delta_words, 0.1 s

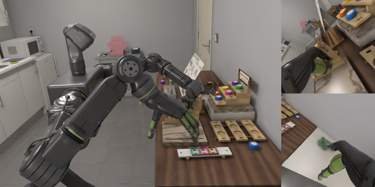R 62 337 562, 0 100 1, 100 0 -7, 96, tips 15 -12 123, 21 106 124, 4 106 125, -13 107 122, -28 104 102. L 238 580 1193, -6 99 9, -3 9 -100, 1, tips 15 -40 125, 23 -56 126, 7 -57 125, -10 -43 55, -22 -41 51. Base. Camera 671, -3 35 94, 100 7 0

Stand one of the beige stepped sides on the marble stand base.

R right 0 tipaway 0 L left 3 down 3 away 1 tipright 2 close 1t503482493i499509496m499508496r500500500l501501501
